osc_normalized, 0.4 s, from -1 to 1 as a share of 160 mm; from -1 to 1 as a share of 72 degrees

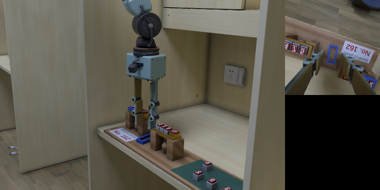R 734 -262 842, -1 0 -100, -19 98 0, 53. Camera 81 -1208 1258, 54 80 -27, 83 -56 0

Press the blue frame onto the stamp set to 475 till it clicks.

[0.002, -0.001, -0.161, 0.000, 0.005, -0.003, 0.40]
